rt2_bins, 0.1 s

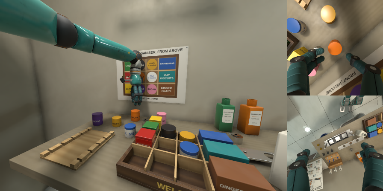R 476 -305 427, 0 1 -100, 0 100 1, 126, tips 0 -75 146, 12 74 147, -12 74 147. L 552 435 111, -1 1 -100, 45 89 0, 55, tips 0 37 145, 12 -36 146, -12 -35 146. Base. Head 40 8. Camera 178 60 219, 76 64 -14, 64 -77 0

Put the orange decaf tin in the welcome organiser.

0 128 128 128 128 128 128 0 128 128 128 128 128 128 128 128 128 128 128 120 128 128 128 133 128 131 128 128 125 128 128 124 128 128 128 128 128 128
